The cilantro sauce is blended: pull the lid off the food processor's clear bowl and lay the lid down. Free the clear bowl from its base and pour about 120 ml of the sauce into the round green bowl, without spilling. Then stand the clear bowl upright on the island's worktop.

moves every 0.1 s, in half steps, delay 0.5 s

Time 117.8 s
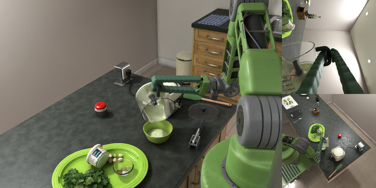C532 R508636501402487489514401492010e586557477

R480502549469502487500
R482504549469502487500
R484504547467504487500
R484506545467504487500
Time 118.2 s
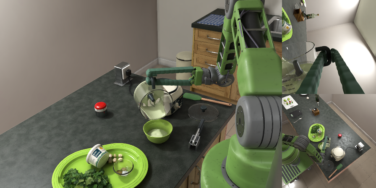C532 R503636512401494491505401514010e582554476

R482510541469502487500
R483512539467502487500
R485514539467504487500
R487516533467502487500
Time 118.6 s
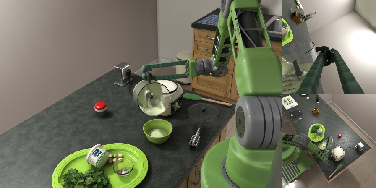C532 R499636523400502491495407537010e579555477

R485522529467502487500
R475526523467504487500
R461530516469506487500
R438534508469508487500
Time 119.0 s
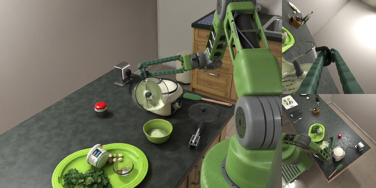C532 R495640533401510490486423562010e576558478

R420536503469510487500
R412536497474512489500
R410534493476512491500
R408532492478512493500
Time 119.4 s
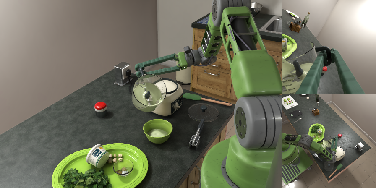C532 R489646538402517488480442579010e572563481

R408532492480510493500
R407532488480510493500
R407532488480512495500
R407532486480512497500
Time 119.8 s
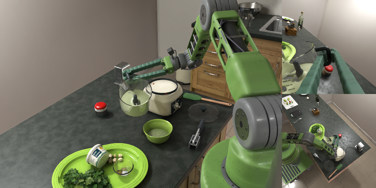C532 R473653538403521491483458589010e560565481

R409532485482510497500
R409534485482510495500
R409536485482512497500
R411540483482512497500
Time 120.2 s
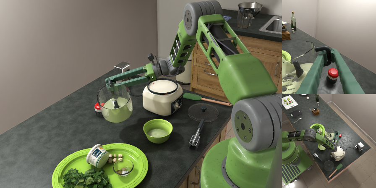C532 R451661536403524495488472595010e547569479

R415542483482512497500
R421544485484510499500
R431544485486508499500
R448542488488506498500
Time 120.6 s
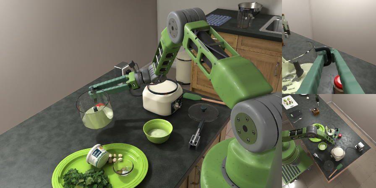C532 R428670533403526500497487599010e533575476

R464538491492506500500
R476538495494504500500
R482538497494502500500
R490534498
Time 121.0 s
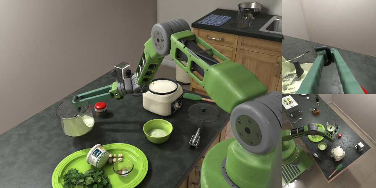C532 R412679530404527504503497600010e522584473

R496528498496502500500
R500514498
hold
R502498500494500498500
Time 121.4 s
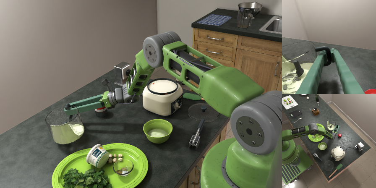C532 R404689528404528506506501600010e517593471

hold
R500498500494500498500
hold
hold
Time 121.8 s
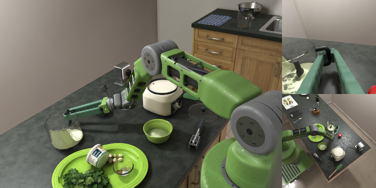C532 R403694528404527507507502600010e516597471

R500496500496500500500
hold
hold
R502500498
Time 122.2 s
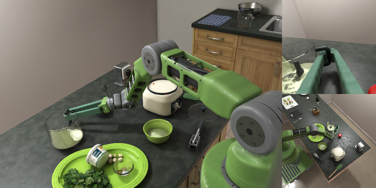C532 R403694528404529506507504600010e517597471

R502506498496500500500
R500508500
R500508500
R502510498
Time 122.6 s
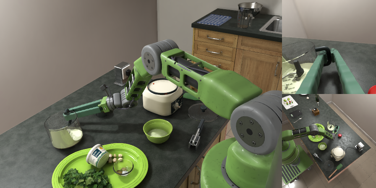C532 R402694528404529506507504600010e517597471

R502512498
R500496500
hold
hold
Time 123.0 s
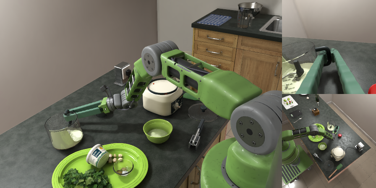C532 R402695528404528506507505600010e517599471

hold
hold
hold
hold
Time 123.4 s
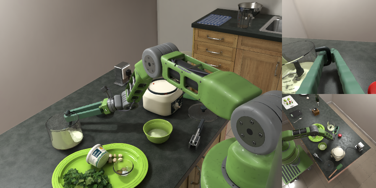C532 R403696528404528506507505600010e517599471

hold
hold
hold
R500498498496500500500
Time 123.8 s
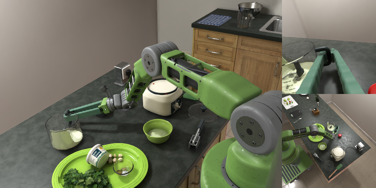C532 R402696528404529506507504600010e517599471

hold
hold
R502498500
hold
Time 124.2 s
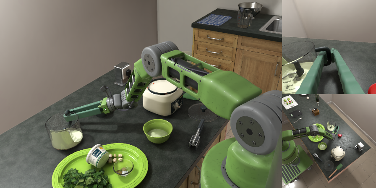C532 R403696528404529506507504600010e517599471

hold
hold
hold
hold
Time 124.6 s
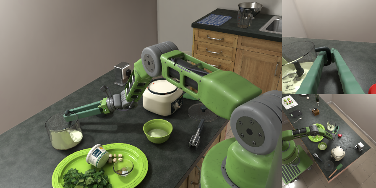C532 R402696528404529506507505600010e517599471

hold
hold
R502498498498500502500
R504498498500500506500
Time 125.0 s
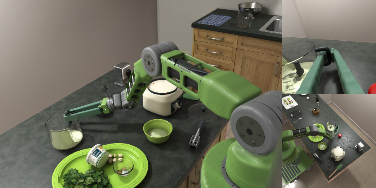C532 R403696528404529506507505600010e517599471

R504498498500500506500
R504498498504500506516
R502498498
R502500500
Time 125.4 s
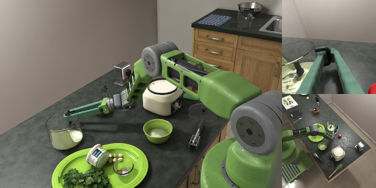C532 R403696528404528506507504600010e517599471

R500500504
hold
hold
R502502500
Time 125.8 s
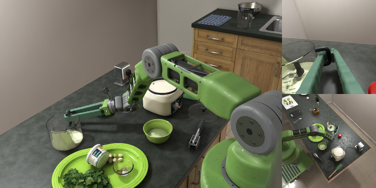C532 R403696528403524507507501600010e517601472

R512500500
R524496497
R532492497
R538488499500500500507
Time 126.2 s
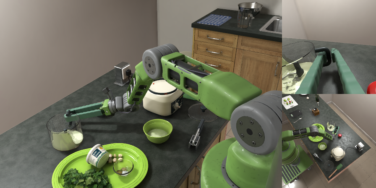C532 R403695528403524507507501600023e517601472

R544484498
R548474498500498500524
R552464496
R554456496500498500537
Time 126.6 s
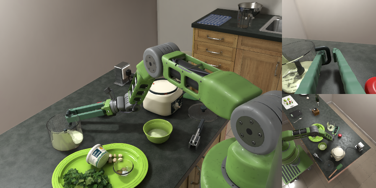C532 R407695528403524507507502600026e519598473

R552454496
R546460498500498500529
R532472499
R520480497
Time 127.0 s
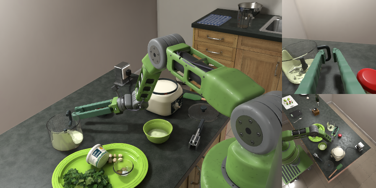C532 R417690528403524507508502600029e524589475

R510490500
hold
hold
hold
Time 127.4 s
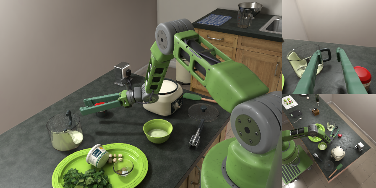C532 R428681527403524507508501600063e530578476

hold
hold
hold
hold
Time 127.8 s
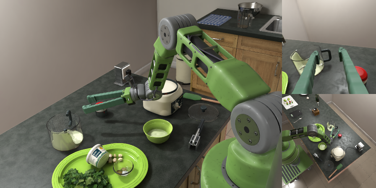C532 R430679527403524506507502600070e532577476

hold
hold
hold
hold
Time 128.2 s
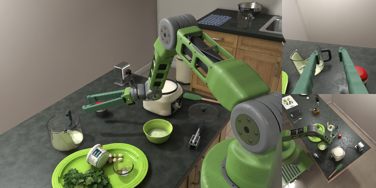C532 R430679527403524506507502600070e532577476

hold
hold
hold
hold
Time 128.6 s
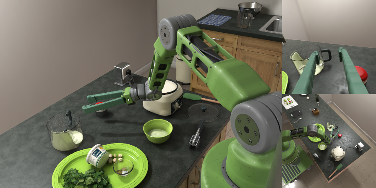C532 R430679527403524506507502600070e532577476

hold
hold
hold
hold
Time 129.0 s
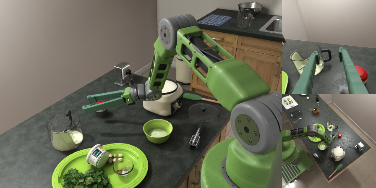C532 R430679527403524506507502600070e532577476

hold
hold
hold
hold
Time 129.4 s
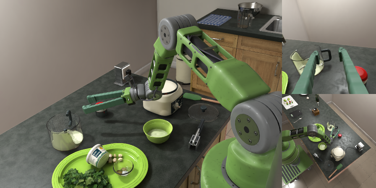C532 R430679527403524506507502600070e532577476

done
